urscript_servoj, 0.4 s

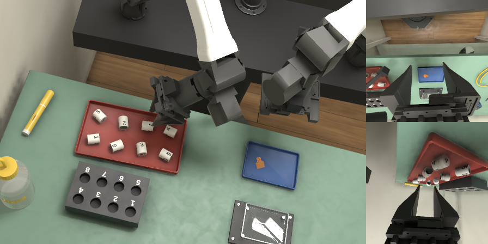R joints 38 25 103 72 137 116, 362 -190 64, 26 -72 -64, 94 34 0, 34. L joints 42 13 98 68 93 43, 273 83 118, 5 3 -100, -3 100 3, 75. Camera 893 -194 1120, -45 6 -89, -15 98 14
servoj([0.6554, 0.4357, 1.7926, 1.2572, 2.3870, 2.0305]) # right
rq_move(139) # right
servoj([0.7255, 0.2352, 1.7040, 1.1874, 1.6251, 0.7541]) # left
rq_move(0) # left

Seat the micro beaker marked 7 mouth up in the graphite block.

servoj([0.6590, 0.4535, 1.7907, 1.2499, 2.3930, 2.0563]) # right
